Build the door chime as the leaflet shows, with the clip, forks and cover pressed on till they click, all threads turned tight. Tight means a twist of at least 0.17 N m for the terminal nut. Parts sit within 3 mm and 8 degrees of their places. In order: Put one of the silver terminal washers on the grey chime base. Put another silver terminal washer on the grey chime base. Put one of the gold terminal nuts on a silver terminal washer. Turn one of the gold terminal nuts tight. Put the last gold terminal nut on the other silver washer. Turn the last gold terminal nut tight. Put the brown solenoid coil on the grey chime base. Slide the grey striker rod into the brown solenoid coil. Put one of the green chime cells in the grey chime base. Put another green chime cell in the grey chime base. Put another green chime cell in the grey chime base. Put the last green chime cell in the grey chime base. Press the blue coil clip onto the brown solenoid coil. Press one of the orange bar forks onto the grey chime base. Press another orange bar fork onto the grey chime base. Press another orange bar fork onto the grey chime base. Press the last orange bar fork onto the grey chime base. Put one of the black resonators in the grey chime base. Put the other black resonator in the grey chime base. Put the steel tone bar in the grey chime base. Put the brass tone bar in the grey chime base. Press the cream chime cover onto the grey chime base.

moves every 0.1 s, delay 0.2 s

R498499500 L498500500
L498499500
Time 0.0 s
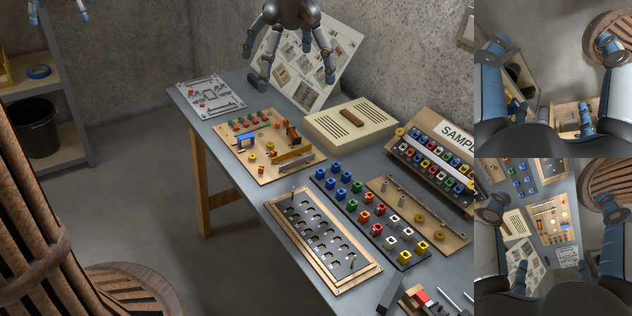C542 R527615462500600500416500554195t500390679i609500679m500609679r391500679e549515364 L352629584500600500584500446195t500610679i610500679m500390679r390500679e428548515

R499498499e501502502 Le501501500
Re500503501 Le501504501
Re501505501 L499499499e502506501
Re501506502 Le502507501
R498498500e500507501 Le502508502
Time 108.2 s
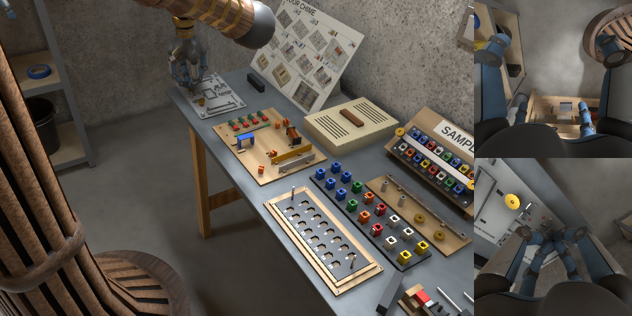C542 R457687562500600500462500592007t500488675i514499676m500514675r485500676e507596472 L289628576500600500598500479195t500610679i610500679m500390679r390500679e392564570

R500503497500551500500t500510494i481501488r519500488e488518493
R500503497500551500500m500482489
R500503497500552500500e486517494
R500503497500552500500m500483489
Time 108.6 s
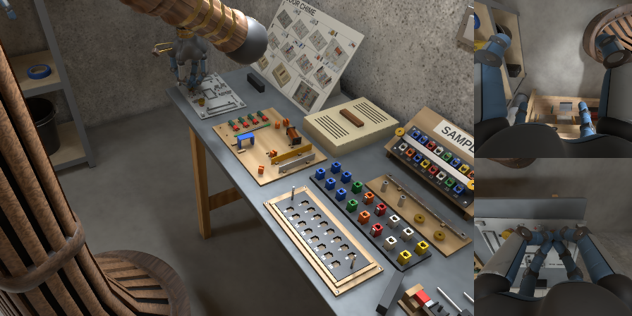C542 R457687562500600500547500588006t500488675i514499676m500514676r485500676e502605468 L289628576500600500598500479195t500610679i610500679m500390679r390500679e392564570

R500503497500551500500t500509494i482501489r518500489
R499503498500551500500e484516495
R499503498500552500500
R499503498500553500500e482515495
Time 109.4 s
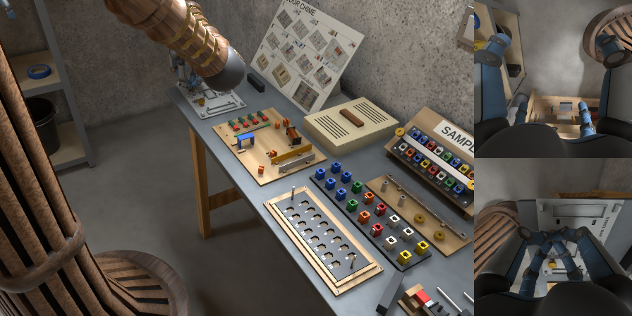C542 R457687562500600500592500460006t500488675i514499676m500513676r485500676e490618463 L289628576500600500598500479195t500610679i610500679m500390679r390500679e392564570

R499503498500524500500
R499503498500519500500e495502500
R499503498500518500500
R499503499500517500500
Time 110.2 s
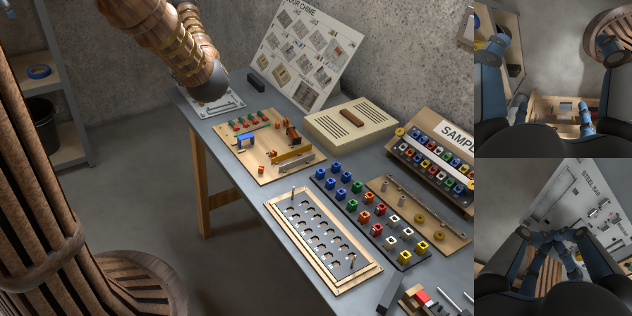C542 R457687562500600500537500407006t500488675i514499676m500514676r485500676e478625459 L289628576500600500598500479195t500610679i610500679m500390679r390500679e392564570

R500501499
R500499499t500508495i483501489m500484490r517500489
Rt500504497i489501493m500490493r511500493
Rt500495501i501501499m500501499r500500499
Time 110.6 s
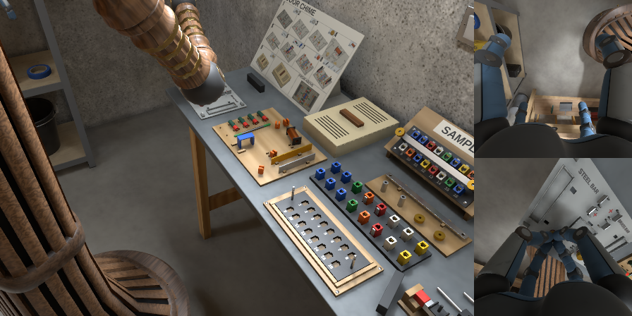C542 R457687562500600500536500407006t500488675i514499676m500514676r485500676e478626459 L289628576500600500598500479195t500610679i610500679m500390679r390500679e392564570

Rt500489504i509501503m500510503r491500503
Rt500489504i511501503m500511504r490500503
R500499498r491500503
R500499498500497500500i504500501r496500501
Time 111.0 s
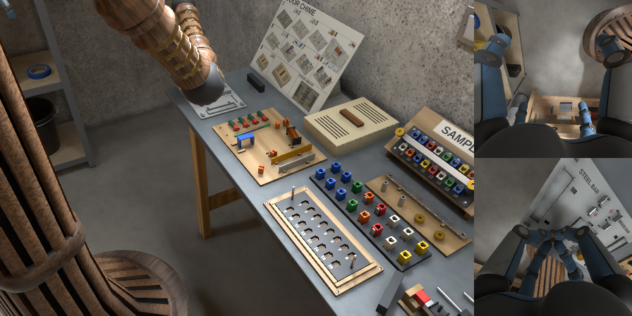C542 R457687562500600500536500407019t500480678i519500677m500519677r481500677e477626459 L289628576500600500598500479195t500610679i610500679m500390679r390500679e392564570

R500499499500478500500t500499500m500501500
R500499499500459500500
R500499499500450500500
R501499500500447500500e518486509
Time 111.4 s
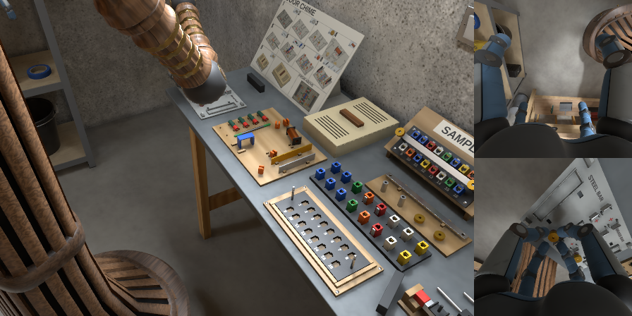C542 R457687562500600500557500418029t500476679i525500679m500524679r475500679e478625460 L289628576500600500598500479195t500610679i610500679m500390679r390500679e392564570

R501499499500447500500
R501499499500447501500e519485509
R499499499500447501500
R501499499500447500500e518484510
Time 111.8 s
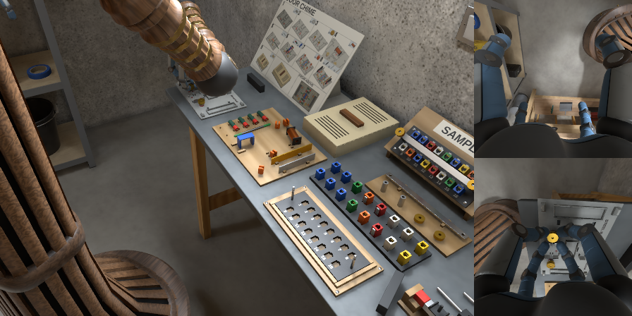C542 R456687562500600500600500494029t500476679i525500679m500524679r475500679e487619462 L289628576500600500598500479195t500610679i610500679m500390679r390500679e392564570

R500499498500447500500
R501498498499448501500
R500499499499449501500e514481511
R500499499500450500500
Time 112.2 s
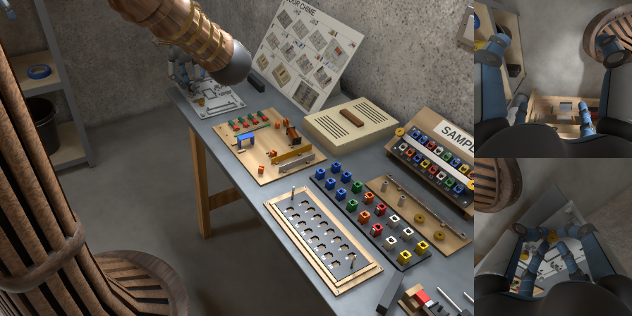C542 R457687562501600500579500561029t500476679i525500679m500524679r475500679e493615464 L289628576500600500598500479195t500610679i610500679m500390679r390500679e392565570

R501499499500450500500e513481510
R500499498500449501500
R501498499500449501500e511481511
R500499499500449500500
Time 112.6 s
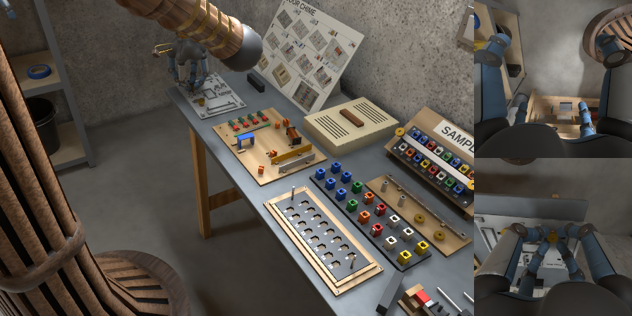C542 R457687562501600500514500599029t500476679i525500679m500524679r475500679e500607467 L289628576500600500598500479195t500610679i610500679m500390679r390500679e392564570

R500499499500450500500
R500499498499450500500e508481511
R500498499500449500500
R500498499500449501500
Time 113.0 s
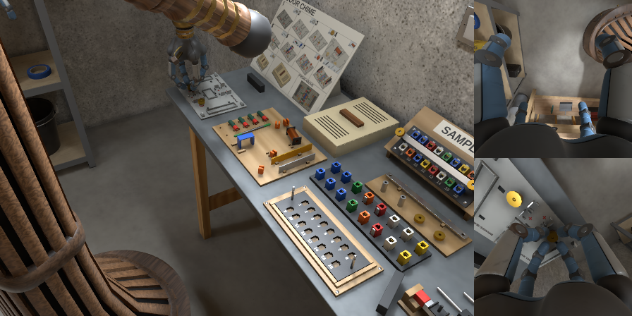C542 R457687562501600500433501574029t500476679i525500679m500524679r475500679e506598472 L289628576500600500598500479195t500610679i610500679m500390679r390500679e392564570

R501499498500451500500e505482510
R501499498500452500500
R500499499500451500500
R500499499500451500500e502485510
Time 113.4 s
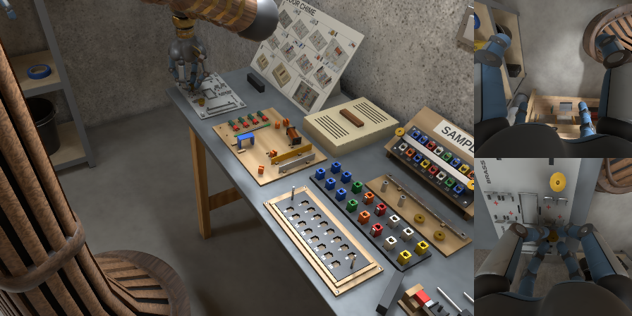C542 R457687562501600500401501516029t500476679i525500679m500524679r475500679e509592474 L289628576500600500598500479195t500610679i610500679m500390679r390500679e392564570

R500499499500452500500
R500498499500452500500
R500499498500452500500e501486508
R501499498500451500500
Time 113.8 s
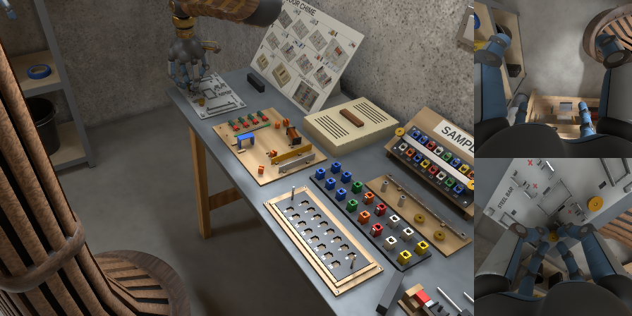C542 R457687562500600500417501445029t500476679i525500679m500524679r475500679e511585478 L289628576500600500598500479195t500610679i610500679m500390679r390500679e392564570

R501498499500451500500
R500499499500452501500e499488508
R500499498499455500500t500502500i498500500m500498500r503500500
R500500498500472500500t500505500i495500500m500495500r505500500
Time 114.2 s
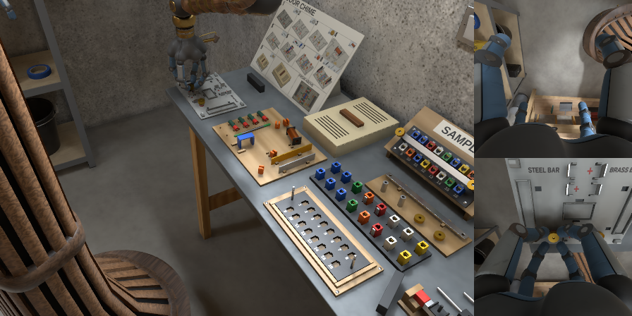C542 R457687562500600500477501403029t500476679i525500679m500524679r475500679e512579481 L289628576500600500598500479195t500610679i610500679m500390679r390500679e392564570

Rr505500500
Rt500504500i495500500m500495500r505500500
R500500499500504500500t500503499i496500498m500495498r505500498
R500500499500520500500t500504497i493500496m500493496r507500496
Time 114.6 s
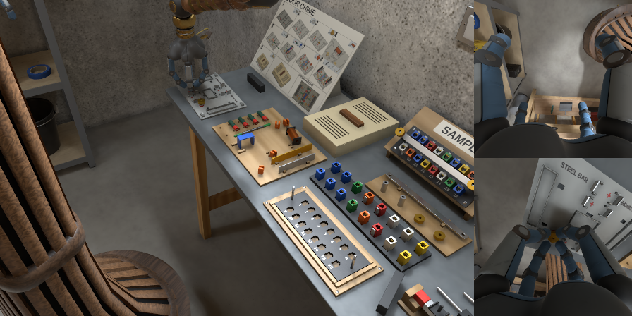C542 R457687562500600500511500401020t500481679i520500679m500520679r480500679e512576482 L289628576500600500598500479195t500610679i610500679m500390679r390500679e392564570

R500501499500538500500e497510497
R501501499500547500500t500502499r504500498
R500502499500549500500t500501500
R500503498500549500500i497501498m499496498r503500498e495515495
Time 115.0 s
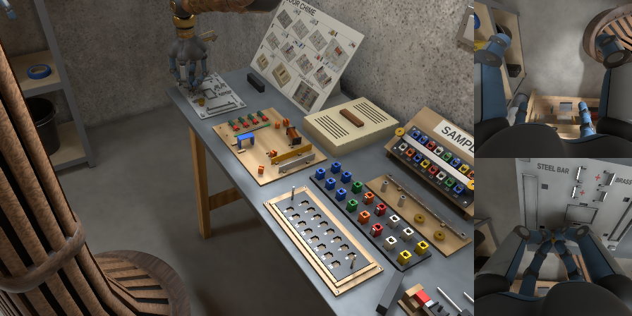C542 R457687562500600500463500407012t500484676i515499676m501516676r486500676e511579481 L289628576500600500598500479195t500610679i610500679m500390679r390500679e392564570

R500503499501549500500t500502499i496501498m499495498r504499498
R500503499500548500500t500503498i495501497m499495497r505500497
R500503499500548500500t500503498i493501497m499494497r506500497e494516495
R500503499500549499500t500503498i492502496m499493496r507500496
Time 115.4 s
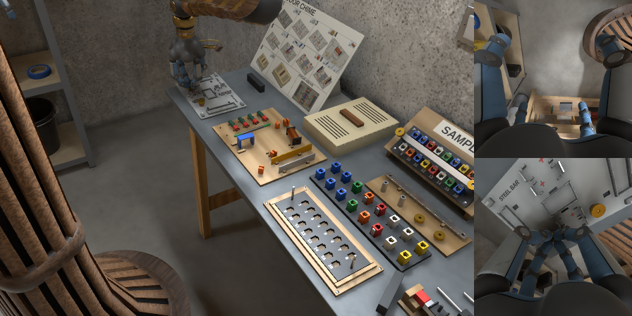C542 R457687562500600500410500456009t500486676i515498676m501514676r486500676e510586477 L289628576500600500598500479195t500610679i610500679m500390679r390500679e392564570

R500503499500550499500t500503499i491502496m499492496r508500496
R500503499501550500500t500503499i490502495m499491495r509500495e493517493
R501503498501551500500t500504498i489502494m499490494r510500494
R500503498500551500500t500505497i488502493m499489493r511501493
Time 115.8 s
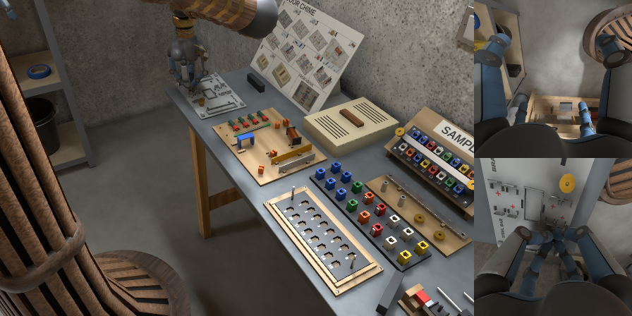C542 R457687562500600500402500520007t500487675i515498676m501514675r486499676e509591475 L289628576500600500598500479195t500610679i610500679m500390679r390500679e392565570

R500503498500551500500i487502493m499488493r513501493e489517494
R500503498500551500500t500506496i486502492m499487492r514501492
R500503498500550500500t500507496i485502491m499486491r515501491
R500503498500550500500t500508495i484502490m499485490r516501490e488517494
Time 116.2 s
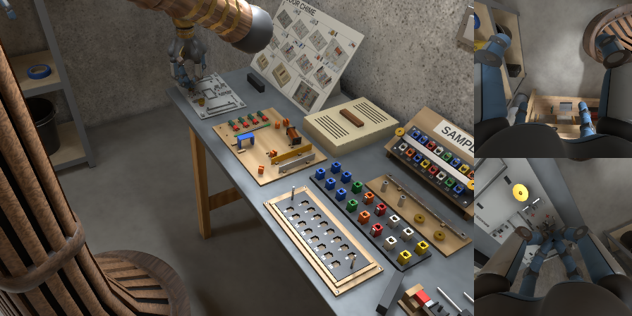C542 R457687562500600500443500582007t500487675i515498676m501513675r486499676e506598472 L289628576500600500598500479195t500610679i610500679m500390679r390500679e392564570

R499503498500551500500i483502490m499484490
R499503498500552500500t500509494i482502489m499483489r518501489
R499503498500553500500t500510494i481502488m499482488r519501488e485517494
R499503498501553500500t500511493i480502487m499481487r520501487
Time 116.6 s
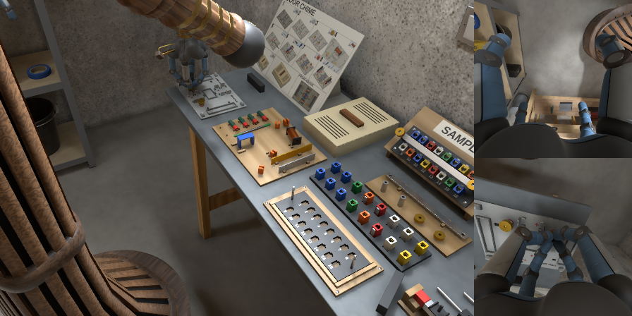C542 R457687562500600499517501599007t500487675i515498676m501513675r486499676e501606468 L289628576500600500598500479195t500610679i610500679m500390679r390500679e392564570

R499503498501553500500
R499503499500553500500e482515495
R499503499500553500500
R499503499501553500500e482513495
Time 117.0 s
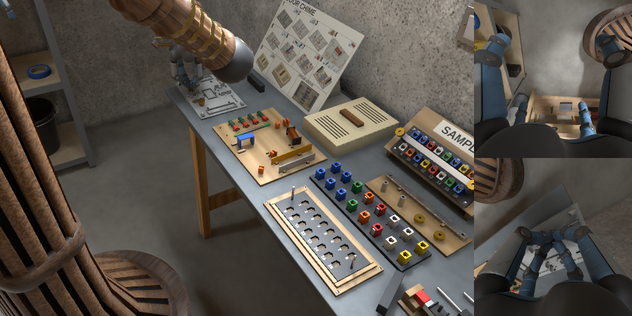C542 R457687562500600500583500556006t500488675i515498676m501513675r486499676e495614465 L289628576500600500598500479195t500610679i610500679m500390679r390500679e392565570

R499503499501553500500
R499503499501553500500e482512496
R499503499500553500500
R499503500500554500500
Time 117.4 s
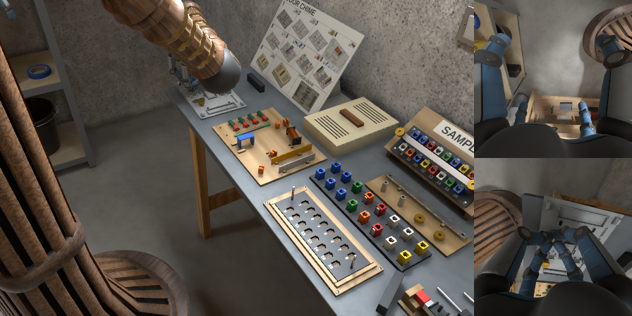C542 R457687562500600499598500479006t500488675i515498676m501514675r486500676e487619462 L289628576500600500598500479195t500610679i610500679m500390679r390500679e392564570

R499503500501554499500e483510497
R499503499501543499500
R500503499501522500500
hold
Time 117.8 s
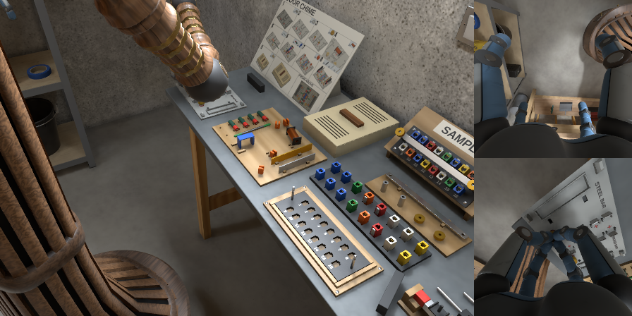C542 R457687562500600500549500413006t500488675i515498676m501514676r486500676e478625460 L289628576500600500598500479195t500610679i610500679m500390679r390500679e392565570

hold
R500501500
R499499500t500510494m499481488
Rt500505497i487502492m499487492r513500492
R500499499t500495501i499502499m499500499r500500499
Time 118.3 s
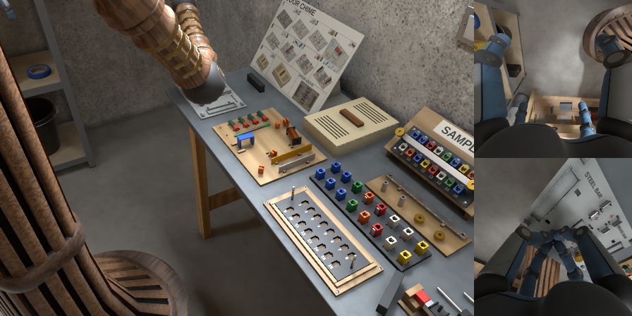C542 R457687562500600500544500410006t500488675i515498676m501514676r486500676e478625460 L289628576500600500598500479195t500610679i610500679m500390679r390500679e392565570

Rt500489504i508502503m499509503r491500503
Rt500488504i510502503m499511503r489500503
Rm500510503
Rm500504501r496500501
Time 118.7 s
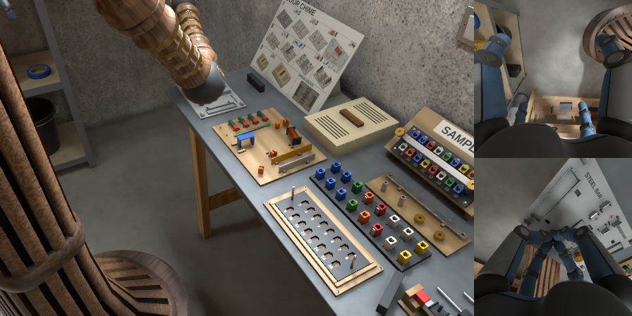C542 R457687562500600500544500410013t500483676i516500676m500515676r484500676e478626460 L289628576500600500598500479195t500610679i610500679m500390679r390500679e392564570

hold
R500499498500496500500
R500499499500478500500
R500499499500458500500e515489507
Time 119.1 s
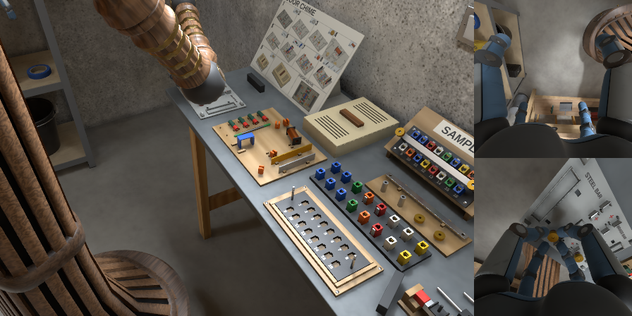C542 R457687562500600500544500410029t500476679i525500679m500524679r476500679e478626460 L289628576500600500598500479195t500610679i610500679m500390679r390500679e392564570

R500499499500449500500
R501499499500447500500
R500499499500447501500e518486508
R501498498500448501500
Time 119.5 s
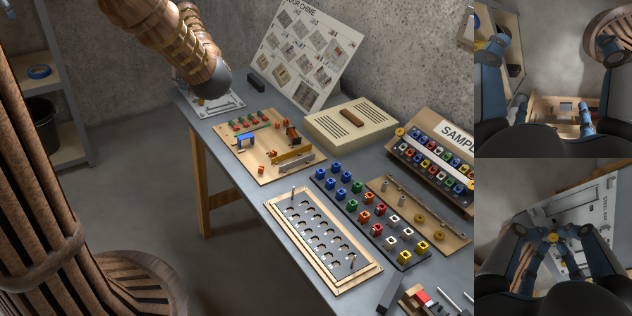C542 R457687562500600500584500445029t500476679i525500679m500524679r476500679e483623461 L289628576500600500598500479195t500610679i610500679m500390679r390500679e392564570

R501498499500448500500e518484509
R500499499500448500500
R500499499500448501500e517482510
R501499498499447501500
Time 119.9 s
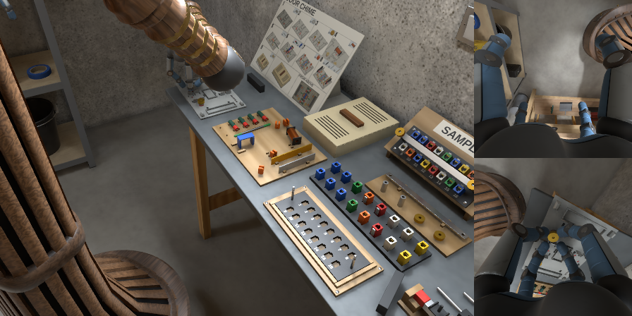C542 R457687562500600500597500523029t500476679i525500679m500524679r476500679e490617463 L289628576500600500598500479195t500610679i610500679m500390679r390500679e392564570

R501499499500447500500
R500499499500448500500e513482510
R500498498500449500500
R500498499499449501500e512480511
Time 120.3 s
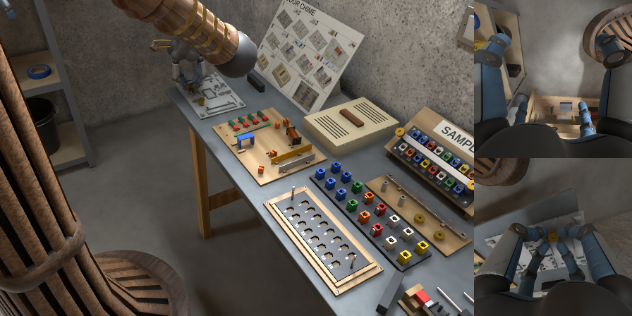C542 R457687562501600500550500586029t500476679i525500679m500524679r476500679e497610466 L289628576500600500598500479195t500610679i610500679m500390679r390500679e392564570

R500499499499449501500
R501499499500450500500
R500499498500450500500e508482510
R500499498500450500500
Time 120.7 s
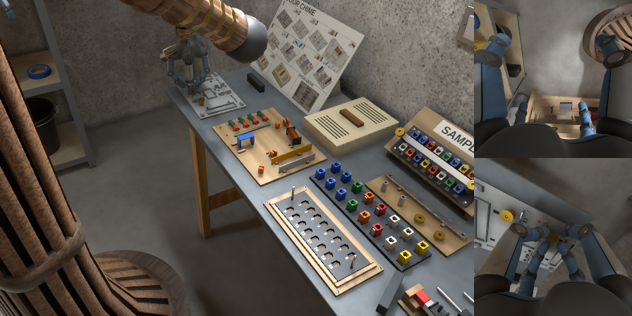C542 R457687562501600500474500597029t500476679i525500679m500524679r476500679e503602470 L289628576500600500598500479195t500610679i610500679m500390679r390500679e392564570

R500499499500450501500e506481511
R500499499500450501500
R501498499500450500500
R500499498500451500500e503484510
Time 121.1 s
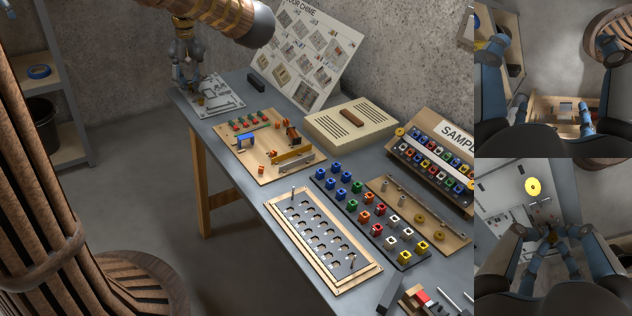C542 R457687562500600500410500543029t500476679i525500679m500524679r476500679e508592474 L289628576500600500598500479195t500610679i610500679m500390679r390500679e392564570

R500499498500452500500
R500499499500452500500
R500499499500452500500e501486509
R501499498500452500500
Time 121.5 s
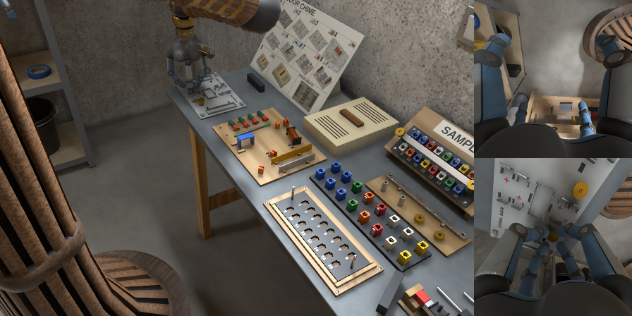C542 R457687562500600500402500478029t500476679i525500679m500524679r476500679e510587477 L289628576500600500598500479195t500610679i610500679m500390679r390500679e392564570

R501498498500453500500
R500498499500453501500e500487508
R500499499500452500500
R500499499500452500500
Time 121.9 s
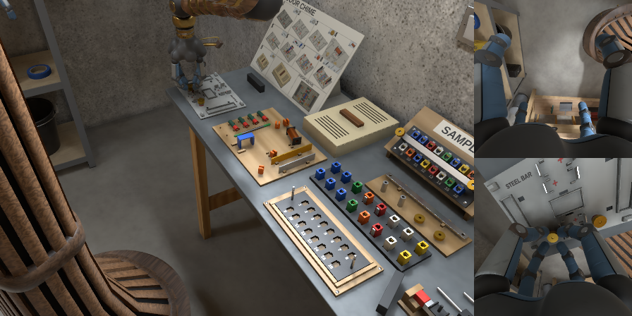C542 R457687562500600500442500418029t500476679i525500679m500524679r476500679e511582479 L289628576500600500598500479195t500610679i610500679m500390679r390500679e392564570

R500500498500461500500t500505500i495500500m500496500r505500500e498492506
R501500498500481500500
R501501498500495500500t500505500i495500500m500495500r505500500
Rt500502499i497500499m500498499r503500499
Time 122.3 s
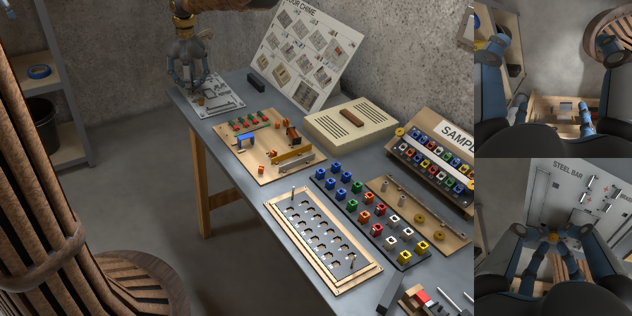C542 R457687562500600500510500400025t500478679i523500679m500523679r478500679e511576483 L289628576500600500598500479195t500610679i610500679m500390679r390500679e392564570

R500500499500510501500t500505497i493500496m500493496r507500496
R500500499500530500500
R500501498500544500500t500505498i494500497r506500497e497511497
R500502498500548500500m500497499r503500499
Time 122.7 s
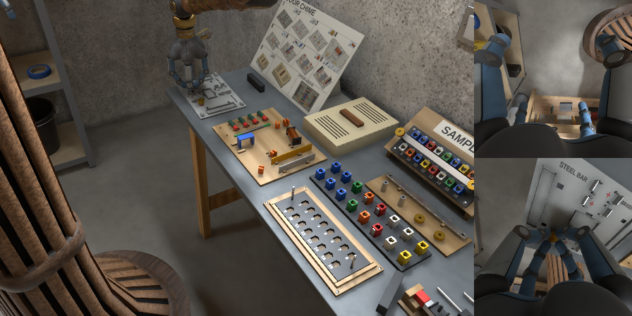C542 R457687562500600500499500400016t500482678i518500678m500518677r483500677e511578482 L289628576500600500598500479195t500610679i610500679m500390679r390500679e392564570

R500503498500549500500i496500499m500497500r503500499
R500503498500550500500t500502499i496501498m500496499r504499498e495515495
R500503498500550500500i495501498m500495498r505499498
R500503498500549499500t500503498i494501497m500495497r506500497
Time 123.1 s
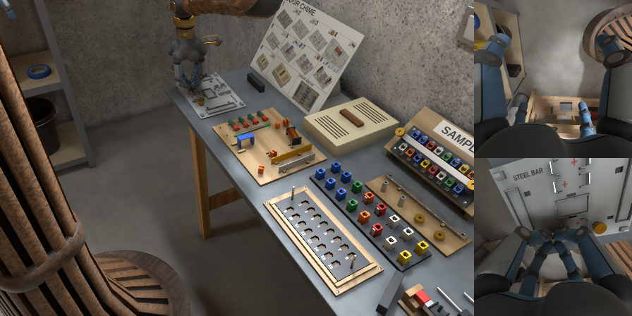C542 R457687562500600500440500420010t500486676i515499676m500515676r486501676e511582480 L289628576500600500598500479195t500610679i610500679m500390679r390500679e392564570

R500503498500549499500t500503498i493501496m500494496r507500496
R501504498500550500500t500503499i491501496m500493496r509500496e493516494
R501503498500550500500t500504498i490501495m500492495r510500495e493515495
R501503498500549500500i489501494m500491495r511500494
